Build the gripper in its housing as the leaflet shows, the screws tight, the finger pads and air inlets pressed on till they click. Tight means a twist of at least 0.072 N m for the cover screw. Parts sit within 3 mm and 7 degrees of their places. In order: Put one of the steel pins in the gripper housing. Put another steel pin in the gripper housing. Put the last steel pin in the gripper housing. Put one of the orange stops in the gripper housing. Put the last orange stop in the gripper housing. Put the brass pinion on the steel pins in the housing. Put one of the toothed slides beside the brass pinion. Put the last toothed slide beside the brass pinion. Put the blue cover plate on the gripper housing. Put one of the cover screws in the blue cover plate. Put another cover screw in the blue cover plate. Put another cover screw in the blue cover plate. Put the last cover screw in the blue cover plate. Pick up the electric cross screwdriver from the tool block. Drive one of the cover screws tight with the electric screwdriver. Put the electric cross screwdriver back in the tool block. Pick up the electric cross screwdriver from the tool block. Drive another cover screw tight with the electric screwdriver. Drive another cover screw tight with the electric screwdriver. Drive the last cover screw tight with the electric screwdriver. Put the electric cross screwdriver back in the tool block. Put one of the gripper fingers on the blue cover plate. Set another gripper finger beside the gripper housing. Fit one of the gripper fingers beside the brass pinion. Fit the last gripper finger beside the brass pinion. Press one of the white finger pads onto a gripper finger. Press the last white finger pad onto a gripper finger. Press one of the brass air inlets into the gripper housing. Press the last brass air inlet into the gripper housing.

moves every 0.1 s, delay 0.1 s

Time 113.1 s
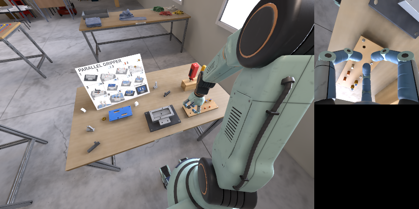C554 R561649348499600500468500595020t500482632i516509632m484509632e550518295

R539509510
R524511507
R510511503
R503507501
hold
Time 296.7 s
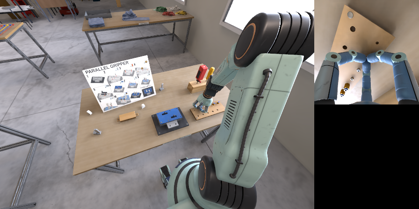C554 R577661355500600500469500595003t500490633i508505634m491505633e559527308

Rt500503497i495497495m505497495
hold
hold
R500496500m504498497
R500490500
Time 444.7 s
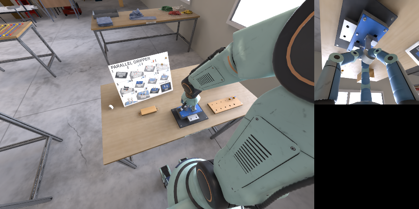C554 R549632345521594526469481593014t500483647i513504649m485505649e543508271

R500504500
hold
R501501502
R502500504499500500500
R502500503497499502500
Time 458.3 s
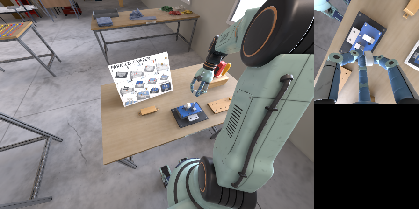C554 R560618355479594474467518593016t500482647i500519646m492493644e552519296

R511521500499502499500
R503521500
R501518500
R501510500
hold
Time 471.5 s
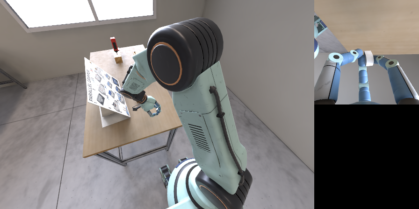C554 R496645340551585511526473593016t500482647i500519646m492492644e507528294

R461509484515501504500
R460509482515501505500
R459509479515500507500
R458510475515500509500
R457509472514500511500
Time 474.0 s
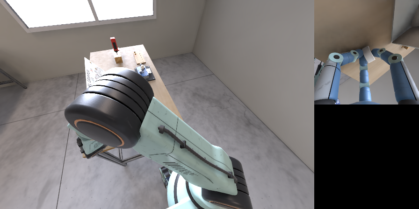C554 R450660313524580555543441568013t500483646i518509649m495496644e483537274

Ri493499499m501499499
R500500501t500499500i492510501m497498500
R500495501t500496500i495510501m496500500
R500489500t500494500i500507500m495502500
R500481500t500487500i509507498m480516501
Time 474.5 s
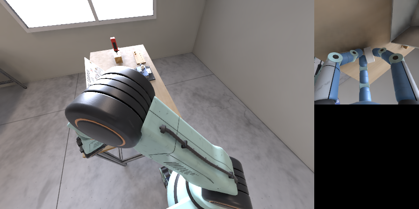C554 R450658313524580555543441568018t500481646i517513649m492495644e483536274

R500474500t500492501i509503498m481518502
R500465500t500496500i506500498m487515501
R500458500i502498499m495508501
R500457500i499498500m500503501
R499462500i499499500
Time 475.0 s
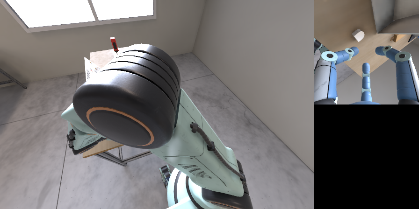C554 R450640313523580555543441568041t500472646i525515647m475513646e493527272

R499474500
R500487501
R501506500
R501519500
R500521500
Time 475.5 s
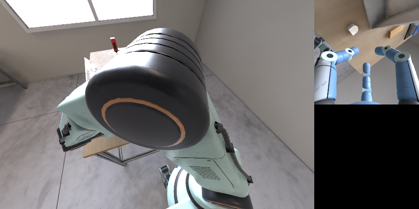C554 R450634313524580555543441568040t500472646i525515647m476514647e497524271

R499515500
R500508500
hold
hold
hold
B500499501
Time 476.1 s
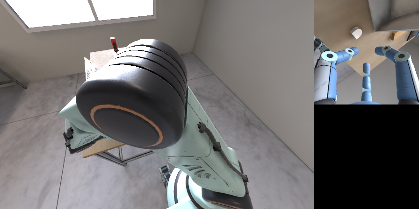C554 R450639313524580555543441568040t500472646i524515647m476514647e495526271

B500498503
B500495507
B499492511
B499490514
B499488517
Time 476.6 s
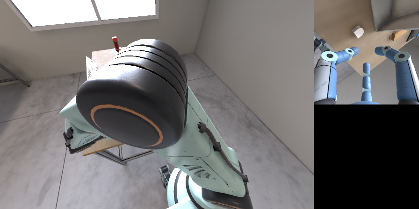C554 R450639313524580555543441568040t500472646i524515647m476514647e494526271

B499485521
B499482525
B499480528
B499478530
B499476533
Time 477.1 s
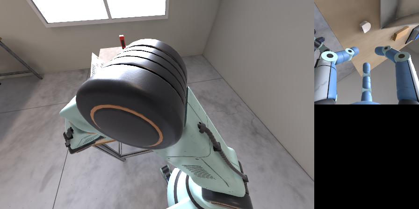C554 R450639313524580555543441568040t500472646i524515647m476514647e495526271

B499474537
B499472540
B499470542
B499469544
B498468545
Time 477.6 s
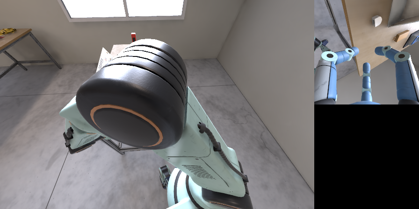C554 R450639313524580555543441568040t500472646i524515647m476514647e494526271

B498466547
B499464550
B499463552
B499463552
B499462553
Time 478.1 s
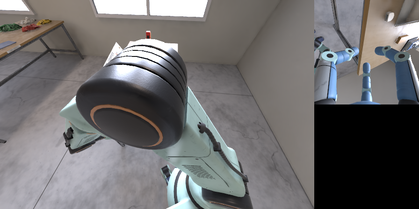C554 R450639313524580555543441568040t500472646i524515647m476514647e494526271

B499461554
B499461554
B499460555
B499460556
B499461555
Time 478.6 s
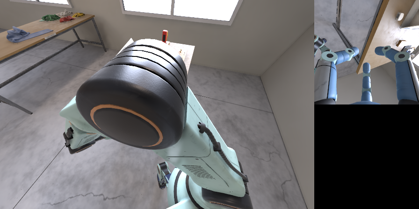C554 R450639313524580555543440568040t500472646i524515647m476514647e495526271

B498462554
B498462553
B499462553
B499463552
R500500501499500500500 B499464551
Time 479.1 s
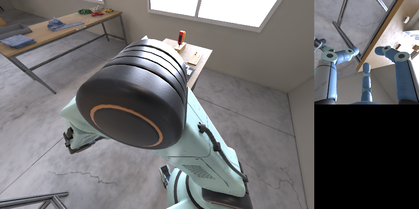C554 R450639313524580555543441568040t500472646i524515647m476514647e494526271

B499465549
B499466547
B499468545
B499469543
B498471541
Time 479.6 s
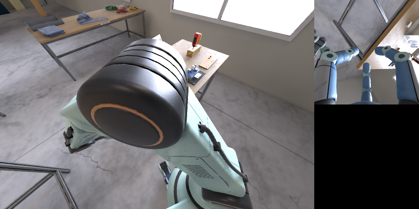C554 R450639313524580554543441568040t500472646i524515647m476514647e495526271

B498473538
B499475536
B499476533
B499478529
B499481527
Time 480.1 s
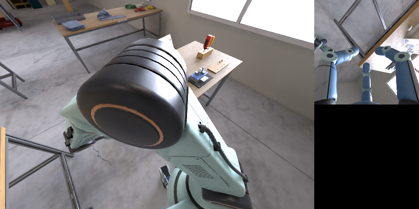C554 R450639313524580554543441568040t500472646i524515647m476514647e494526271

B499484524
B499486520
B499488516
B499490513
B500493510
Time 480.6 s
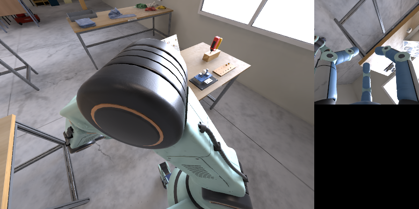C554 R450639313524580554543441568040t500472646i524515647m476514647e494526271

B500496507
hold
B500498501
B502495501
B504492503
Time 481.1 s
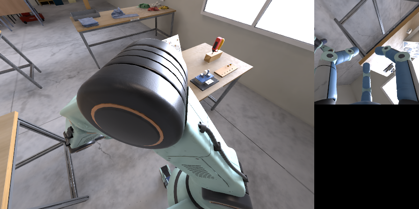C554 R450639313524580554543441568040t500472646i524515647m476514647e495525271

B506489504
B507485506
B508482507
B510479508
B511476509
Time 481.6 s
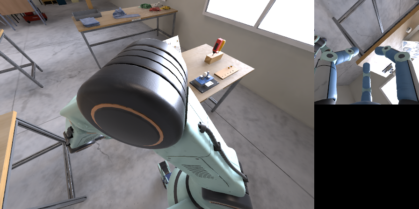C554 R450639313524580554543441568040t500472646i524515647m476514647e494526271

B512474510
B514472511
B515469512
B516467513
B516466513
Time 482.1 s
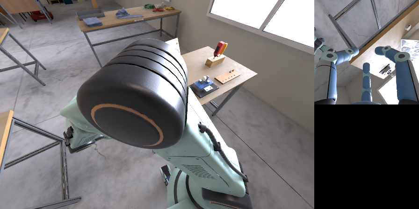C554 R450639313524580554543441568040t500472646i524515647m476514647e495526271

B517465514
B518464514
B518463515
B518462515
B518462515
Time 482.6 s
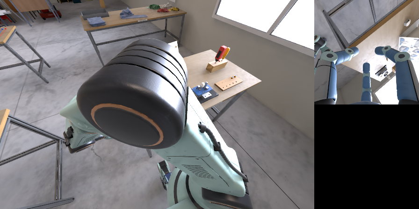C554 R450639313524580554543441568040t500472646i524515647m476514647e495526271

B519462515
B519462515
B518463514
B517464514
B516466514
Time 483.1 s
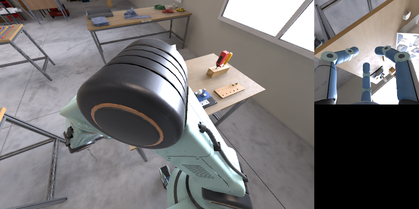C554 R450639313524580554543441568040t500472646i524515647m476514647e493526270

B516468513
B515469512
B514470511
B513473510
B512476509
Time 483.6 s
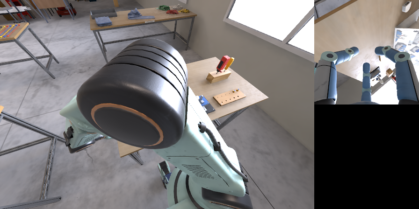C554 R450639313524580554543441568040t500472646i524515647m476514647e493526270

B510479508
B508482508
B507485506
B506488505
B504491503
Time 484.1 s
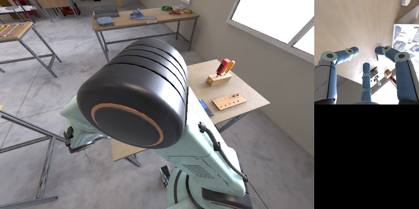C554 R450639313524580554543441568040t500472646i524515647m476514647e494526271

B503494502
hold
hold
hold
hold
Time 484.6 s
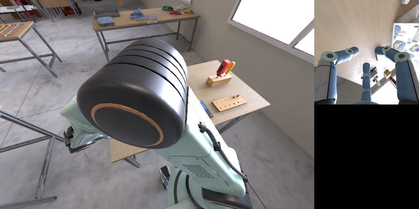C554 R450639313524580554543441568040t500472646i524515647m476514647e495526271

hold
R498499504498498497500
R494499508494494494500
R489501515489488490500
R486504522484483487500
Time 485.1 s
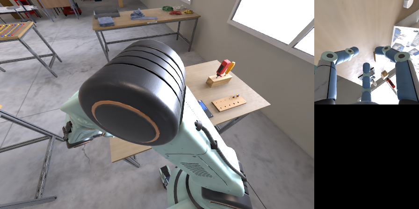C554 R448639317526583549531444577040t500472646i524515647m476514647e493527274

R483507527481479487500
R481508530479476488500
R481508531479474490500
R482509532479473493500
R484508532480472497500
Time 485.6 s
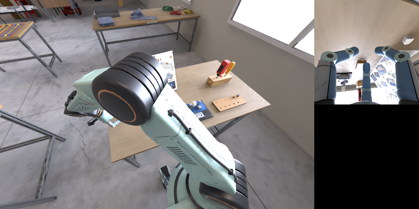C554 R438643332528592527482478596040t500472646i525514647m476514647e487538286

R484508534481471500500
R484507536482469502500
R485507538484466505500
R487507540486465508500
R488506540488466509500
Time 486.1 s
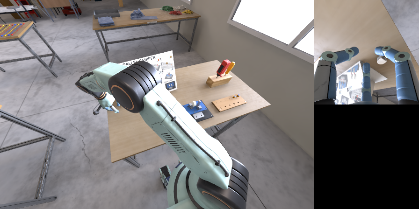C554 R429647352513599507429504571040t500472646i524514647m476514647e486551301

R491505534492471509500
R494505526496478508500
R497506515498487505500
R499508506499494503500
hold
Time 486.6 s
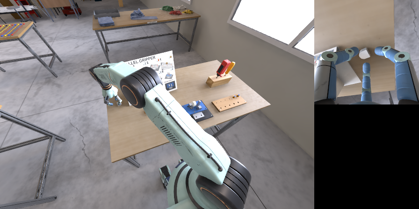C554 R426651364500600500409500542040t500472646i524514647m476514647e487560309

hold
R499500499
hold
hold
R501497499500502500500
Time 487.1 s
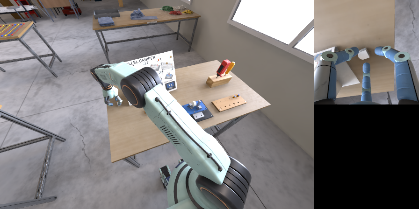C554 R426651364500600500409500542040t500472646i524514647m476514647e487560309

R502495497500506500500
R503496491500515500500
R505499486500525499500
R506500484500533499500
R506500484500538500500
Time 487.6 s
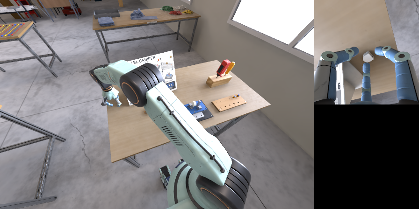C554 R428650359500600500425500566040t500472646i524514647m476514647e488556307

R505500487500540500500
R504500490499541500500
R502499495499541500500
R500500499500541500500
R499500503500541500500
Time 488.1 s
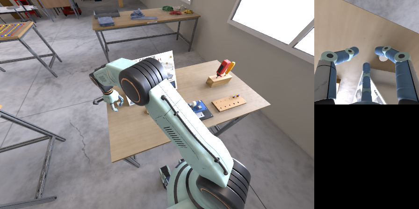C554 R430650354500600500493500600040t500472646i524514647m476514647e490550304

R498500506499541500500
R497500511499541500500
R495500514500540500500
R493499518500540500500
R493500520500538500500
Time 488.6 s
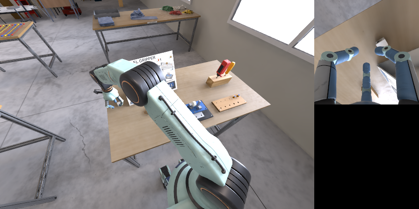C554 R428650359500600500565500576040t500472646i524514647m476514647e489554306

R494500519500531500500
R495501515500523500500
R496504509500513500500
R498506503
R500505500500501500500
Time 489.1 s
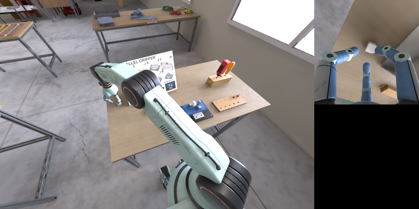C554 R425651367500600499592500540040t500472646i524514647m476514647e487564311

hold
R500500500
hold
R500499501
R499496503501498500500
R499495505
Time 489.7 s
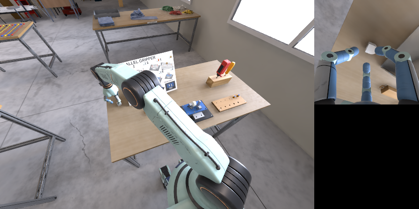C554 R425651368500600500591500541040t500472646i524514647m476514647e486565311

R499499505500498500500
R499504503
hold
hold
hold
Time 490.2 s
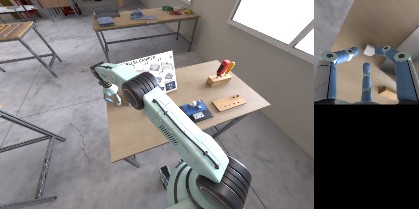C554 R425651369500600500591500543040t500472646i524514647m476514647e486567312

R501499500500495500500
R501498500500490500500
R501498499500482500500
R502498498500474500500
R502498498500474500500
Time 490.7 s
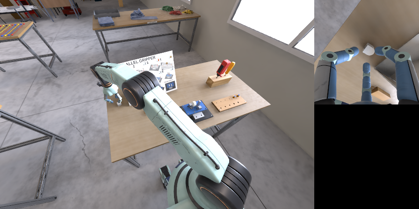C554 R425650369500600500579500561040t500472646i524514647m476514647e486566311

R501499499500478500500
R501502499500486500500
R500505499500494500500
R500504500
hold
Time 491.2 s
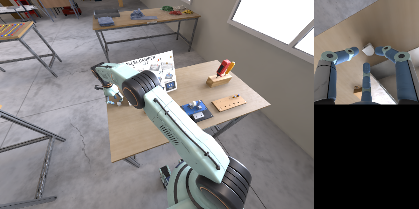C554 R426651368500600500559500581040t500472646i524514647m476514647e487565311

hold
hold
R500496500
R498493499500498500500
R491495496500493500500
R484499494500487500500
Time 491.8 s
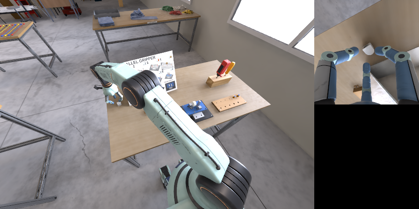C554 R424649368500600500555500583040t500472646i524514647m476514647e486565311

R477501492500479500500
R475501490500471500500
R480501491500466500500
R489500495500465501500
R501500500500464501500
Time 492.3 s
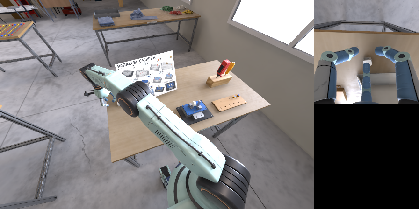C554 R414649364500600500503500600040t500472646i524514647m476514647e480575309

R511500503501464500500
R522499507501465500500
R529498509500468500500
R528499509500475500500
R523500508500483500500
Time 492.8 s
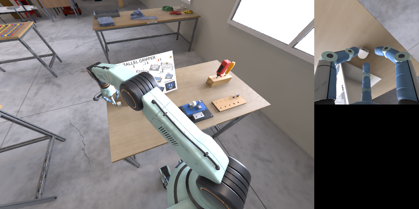C554 R425649367500600500445500584040t500472646i524514647m476514647e486563310

R514503505500490500500
R505506502
R501505500
hold
hold
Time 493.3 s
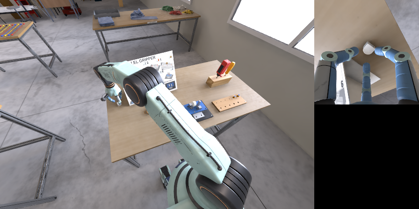C554 R429651368500600500438500578040t500472646i524514647m476514647e489561311

R498498499500502499500
R497497497499505499500
R496497496499508500500
R495498496500509500500
R497502497500506500500
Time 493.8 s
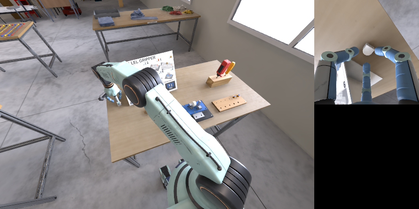C554 R427650367500600500445501584040t500472646i524514647m476514647e488562311

R498505498500503500500
R499504499
hold
hold
hold
R500497500
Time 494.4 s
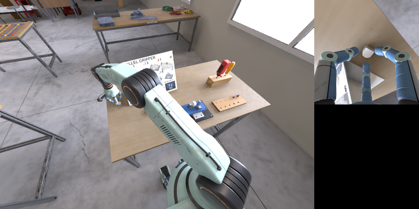C554 R427651366500600500449500586040t500472646i524514647m476514647e487562310

R500495500
hold
hold
hold
Rt500519500i502501500m498501500
Rt500528491
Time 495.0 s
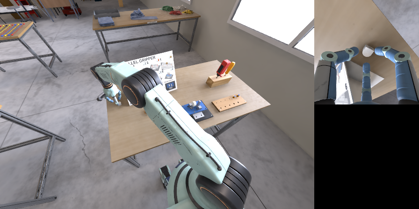C554 R427650366500600500449500586040t500472646i524514647m476514647e487562310

Rt500535480
Rt500535469
Rt500527471
Rt500519478
Rt500509487
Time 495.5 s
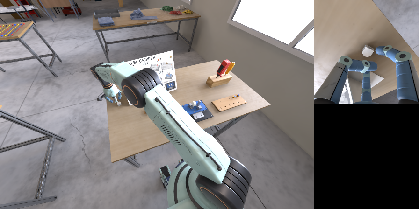C554 R427650366500600500449500586039t500522615i526515647m474515647e487562310

Rt500503491
hold
Rt500500496
Rt500500497
hold
R500500500500501500500
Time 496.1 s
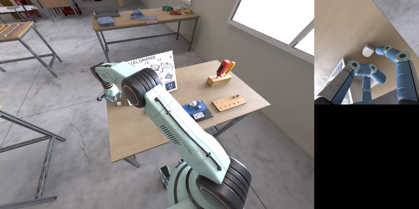C554 R427650366500600500449500586043t500528601i526515647m474515647e487562310

R497500499500503500500
R493500498500506500500
R488500496500510500500t500500501
R484500495500514500500
R483501495500517500500t500500502
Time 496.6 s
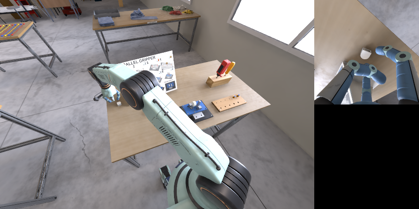C554 R422650365500600500462500593043t500528601i526515647m474515647e485565309

R483501495500518500500t500500501
R485501495499518500500
R487500497500519500500
R490501498500519500500
R492501498500518501500
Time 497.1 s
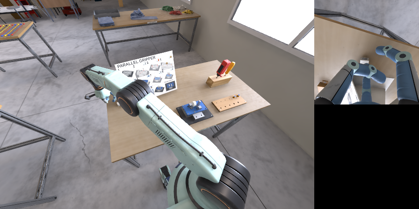C554 R414650363501600499498501600043t500528602i526515647m474515647e480574309

R493501499500518501500
R495501499500518500500
R498501500500518500500
R500500501500518500500
R502500502500518500500
